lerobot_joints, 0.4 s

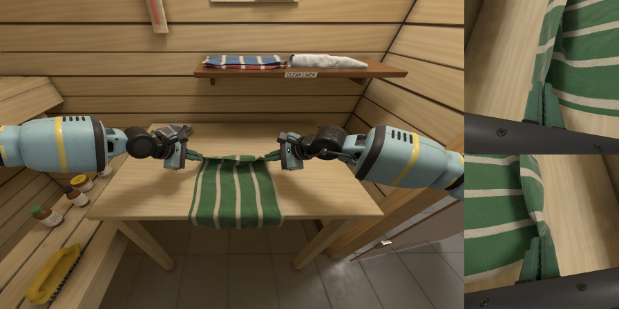R joints 115 46 -93 99 -99 37 -44, 629 -134 875, 47 54 -70, 83 -1 55, 2. L joints -46 140 58 95 105 -18 124, 635 124 873, 44 -59 -67, -83 0 -55, 2. Torso joints 355. Base. Head 0 42. Camera 215 0 1263, 74 0 -67, 0 -100 0
{"right_j1.pos": 115.0, "right_j2.pos": 46.3, "right_j3.pos": -93.4, "right_j4.pos": 98.7, "right_j5.pos": -99.5, "right_j6.pos": 37.5, "right_j7.pos": -44.5, "right_grip.pos": 2, "left_j1.pos": -46.0, "left_j2.pos": 139.9, "left_j3.pos": 58.0, "left_j4.pos": 95.5, "left_j5.pos": 104.9, "left_j6.pos": -18.5, "left_j7.pos": 124.2, "left_grip.pos": 2, "t1.pos": 355.1, "forward.pos": 0.0, "left.pos": 0.0, "turn_left.pos": 0.0, "pan.pos": -0.1, "tilt.pos": 42.0}

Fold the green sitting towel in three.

{"right_j1.pos": 112.6, "right_j2.pos": 50.9, "right_j3.pos": -95.6, "right_j4.pos": 109.3, "right_j5.pos": -118.3, "right_j6.pos": 33.8, "right_j7.pos": -30.6, "right_grip.pos": 1, "left_j1.pos": -47.2, "left_j2.pos": 135.7, "left_j3.pos": 56.4, "left_j4.pos": 105.8, "left_j5.pos": 65.5, "left_j6.pos": -14.7, "left_j7.pos": 157.9, "left_grip.pos": 0, "t1.pos": 355.5, "forward.pos": 0.0, "left.pos": 0.0, "turn_left.pos": 0.0, "pan.pos": -0.2, "tilt.pos": 41.9}
